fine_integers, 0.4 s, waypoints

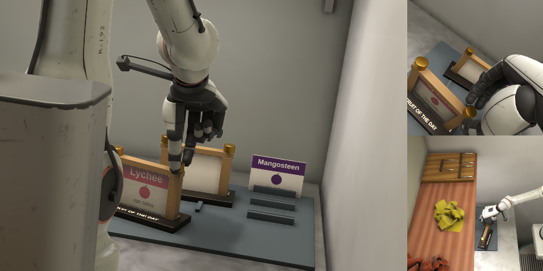R 559 -63 152, 4 -1 -100, 100 -4 4, 28, tips 22 42 177, 33 91 178, 9 91 178, -14 57 94, -30 56 84. Base. Camera -702 -247 563, 96 11 -27, 14 -98 12
55850,-6345,15180,22431,21531,392,2786,2173,4199,17682,3345,9088,17810,900,9143,17802,-1389,5748,9351,-3045,5572,8417,0,0,0

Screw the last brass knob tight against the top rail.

55961,-6365,15204,16897,26204,590,2784,2171,4156,17688,3342,9102,17829,898,9084,17797,-1391,5751,9316,-3028,5594,8402,1,-4,1
